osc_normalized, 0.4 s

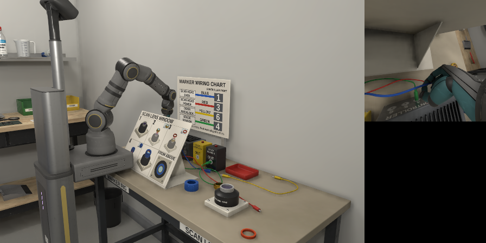R 433 -34 137, 29 -42 -86, -53 68 -51, 0, tips 13 38 91, 16 44 92, 6 37 54. Base. Camera -477 -1249 531, 62 75 -21, 77 -64 0

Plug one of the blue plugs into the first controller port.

[-0.003, -0.043, 0.021, 0.031, 0.020, 0.048, 0.99, 0.000, 0.004, -0.007, 0.000, 0.000, 0.000, 0.000, 0.006, -0.009, 0.000, 0.000, 0.000]
